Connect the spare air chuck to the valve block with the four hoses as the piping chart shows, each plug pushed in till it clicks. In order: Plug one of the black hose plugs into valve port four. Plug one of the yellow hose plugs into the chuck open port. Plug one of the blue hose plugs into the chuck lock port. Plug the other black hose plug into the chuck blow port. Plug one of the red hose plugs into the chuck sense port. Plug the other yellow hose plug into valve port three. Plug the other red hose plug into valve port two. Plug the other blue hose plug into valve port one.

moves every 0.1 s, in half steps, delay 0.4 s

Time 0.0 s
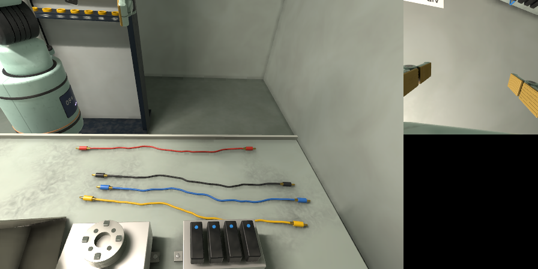C541 R449526339526527407596502527176e361413456

hold
R504504502502502499500
R510510505504504499500
R521520509507510499500
R529530512510516497500
R544546518516520494500
R552558524522524492500
R562568529526528488500
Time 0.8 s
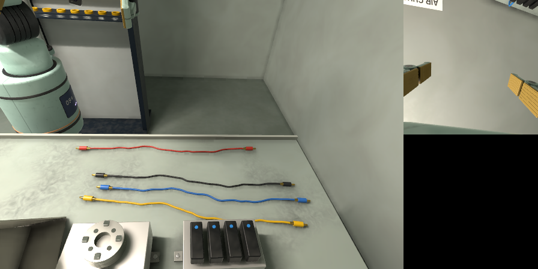C541 R450527340524529407597501525176e362413455

R570576532531530487500
R576580533535530486500
R577582534539528485500
R577582534540524482500
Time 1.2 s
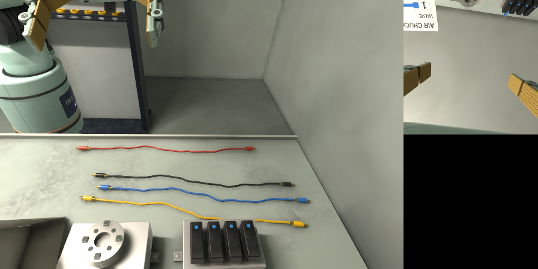C541 R462540345508542410599491505176e380419453

R575580535540522479500
R573576532540520479500
R566570528537516479500
R556558523533510480500
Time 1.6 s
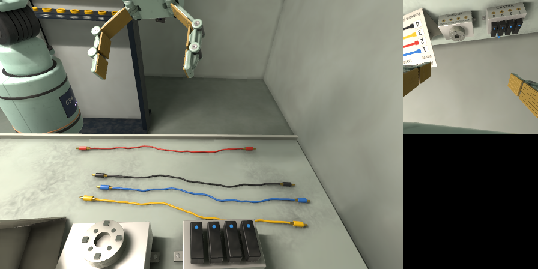C541 R478558353495564424596482478176e398427449

R544546518528508481500
R532534512521506485500
R519522507514502488500
R510510505508500491500
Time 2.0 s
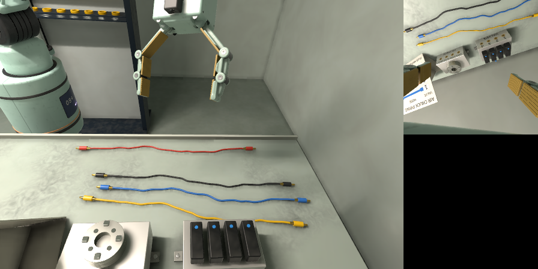C541 R493573360494582443588477459176e409435443

hold
hold
hold
hold
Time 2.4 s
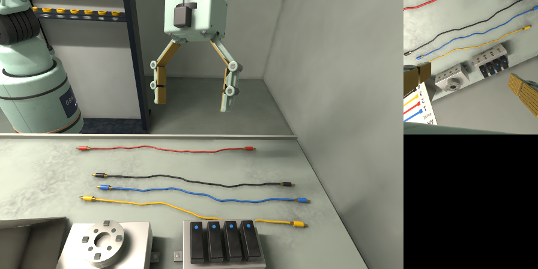C541 R499579362499588452584475453176e411437440

R502500499502500499460
R509506498503502497460
R518512500505506496460
R534522500508510493460
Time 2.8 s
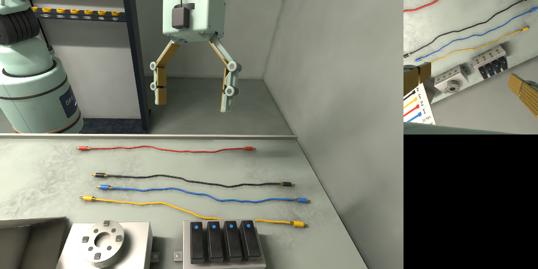C541 R499579362500588452584474453176e410436440

R548532501512516490460
R567544498515522484460
R580550498520526480460
R589556500522528476460
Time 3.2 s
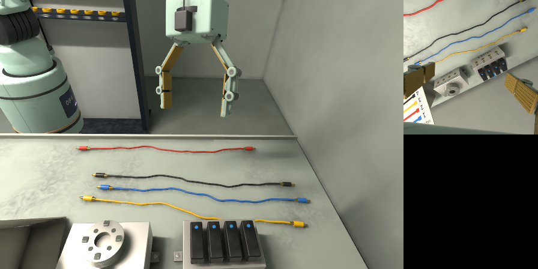C541 R503581362501589455581473448149e413439438

R597562499523530475460
R601564500523530472460
R601564498525530471460
R599560499525532471468
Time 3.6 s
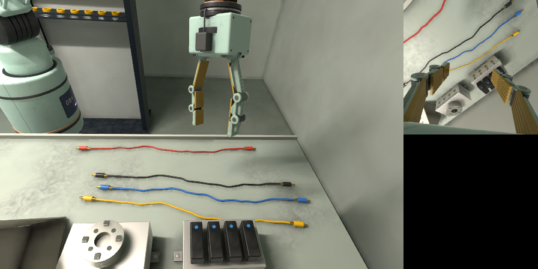C541 R519592361504594468565473429091e424450431

R602562499524532469500
R603564501524532469500
R599562499524532469500
R595560497523530472500
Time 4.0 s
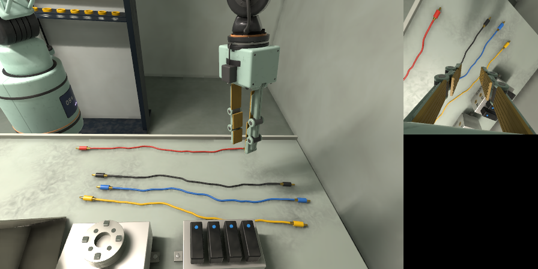C541 R541605361514597482541478411033e437465421

R587552499522526473500
R572542501516522476500
R558534500513518478500
R541524502510514484500
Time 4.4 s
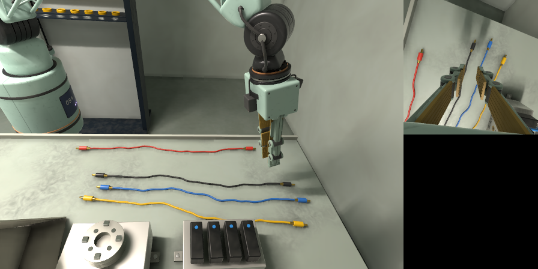C541 R560618361526596492517487402030e444478416

R524516498506508489500
R511506501
R503500500500500494500
hold
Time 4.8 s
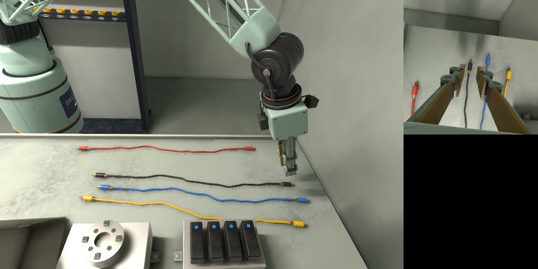C541 R575627361537593498498499400030e452492410

hold
R503512500
R503528500
R503546500
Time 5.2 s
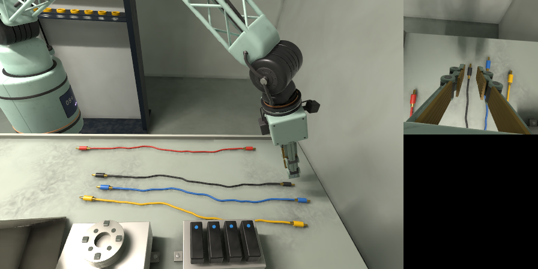C541 R577628361540592499497500400030e452493409

R500556500
R502556499
R502546499
R500530500
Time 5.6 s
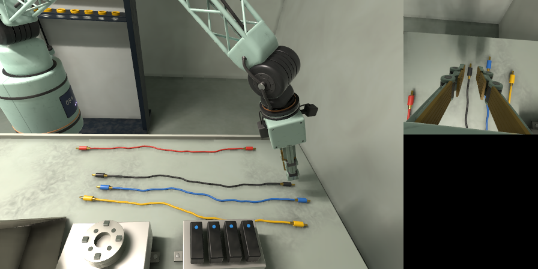C541 R577633361541591499497500400030e453496409

R498520501
R500512500
R500508500
hold
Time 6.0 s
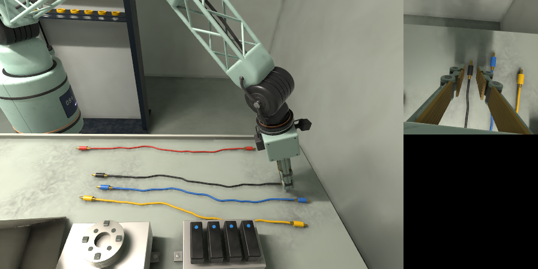C541 R577643360541591499497500400030e455502407

R500506500
hold
hold
R500502500500500500490
R500500500500500500490
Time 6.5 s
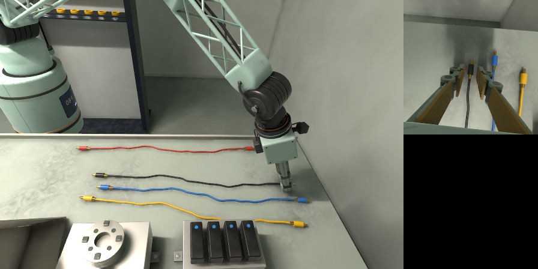C541 R577645360541591499497500400030e456502407

R500500500500500500490
R501498502500500500479
hold
R500500500
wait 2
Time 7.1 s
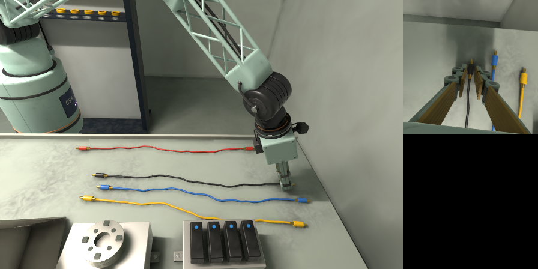C541 R577645361541591499497500400014e456502407

hold
R500486500
R499472498500502500500
R485462495500508500500
R469464492500518503500
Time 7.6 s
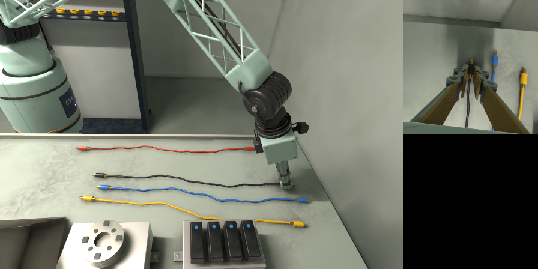C541 R577645361541591499497500400013e456502407

R447472487500530503500
R432482482500540503500
R426492482500542503500
R429496485500542503500
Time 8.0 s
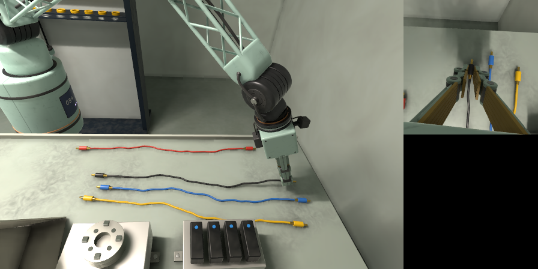C541 R574638360541591496490500400013e452495409

R433498484498540504500
R436498484500538506500
R439500484500538506500
R439498484498538504500
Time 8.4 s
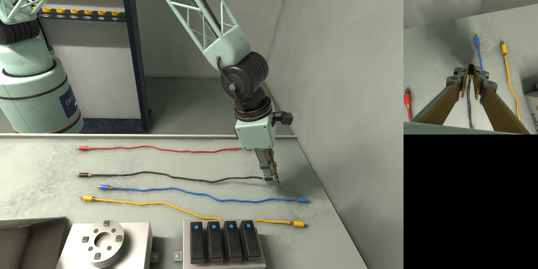C541 R559635356540591485461501408013e446482411

R439498484498538504500
R439498484498538504500
R437498483500538506500
R435498482498540504500
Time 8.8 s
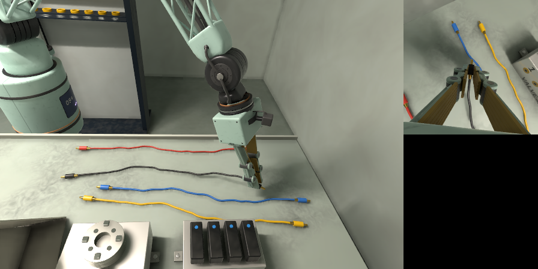C541 R545635353533591475437501422013e442476414

R428500480500544503500
R421496478500548503500
R413498475500552506500
R413500472500552506500
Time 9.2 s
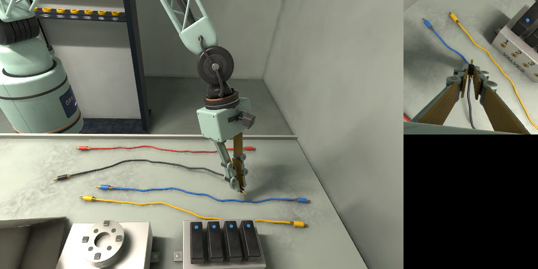C541 R531634349524591467418501443013e439471415

R423502466498546504500
R438506458498536504500
R459510459498522504500
R482510463500510503500
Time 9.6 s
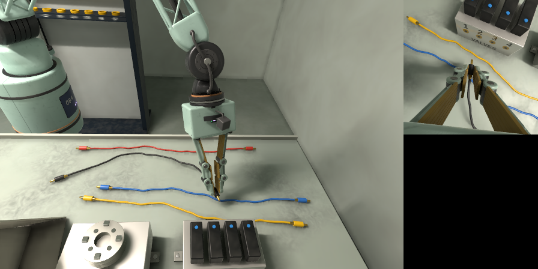C541 R513634344511591461403502476013e436468415

R493506474
R497504487498502501500
hold
hold
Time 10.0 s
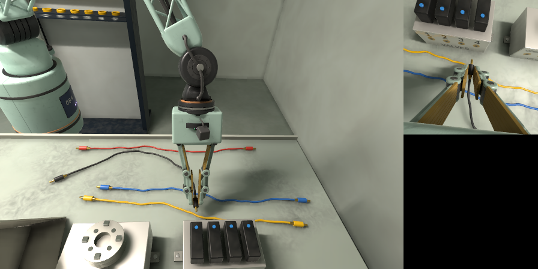C541 R504635337503591460400500493013e434468412

hold
R502500499
R502500493
R501500489
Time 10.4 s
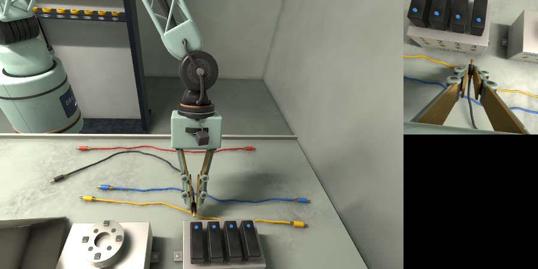C541 R503635334502591459400500495013e435470410

R500500487
R501498489
R501500489
R501500489
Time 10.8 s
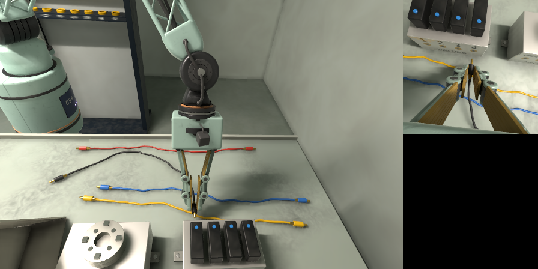C541 R504636333502591459400499495013e435471409

R501500489
R501498489
R500500487
R500500487
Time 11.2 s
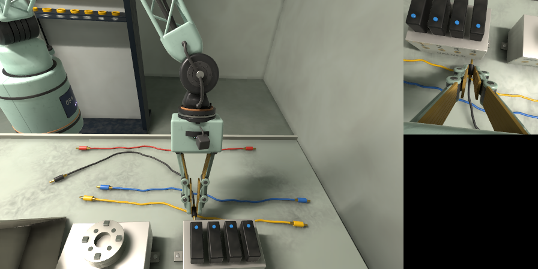C541 R504636331502591459400500495013e434471408

R501500489
R501500489
R501500489
R501500489
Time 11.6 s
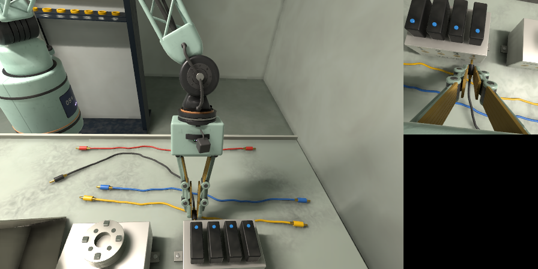C541 R504635328502591459400500495013e434472406

R501500486
R501500486
R501500483
R503500482
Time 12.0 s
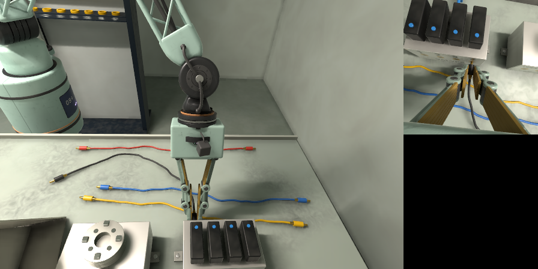C541 R504635326502591459400500495013e434473405

R501502483
hold
hold
R502500493496500498516
